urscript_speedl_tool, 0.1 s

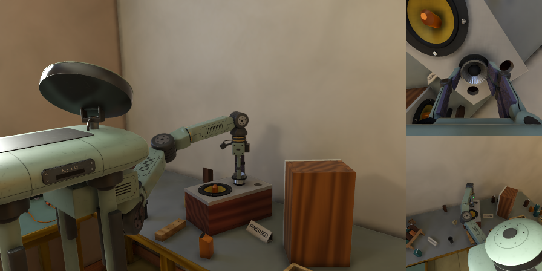R 150 498 1489, 0 100 0, 18 0 98, 54. Base. Camera 701, -1 21 98, 100 3 0

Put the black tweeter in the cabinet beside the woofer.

speedl(in_tool([-0.001, 0.000, 0.037, 0.00, 0.00, 0.00]), a=5)
rq_move(160)
set_base([0.000, 0.000, 0.00])
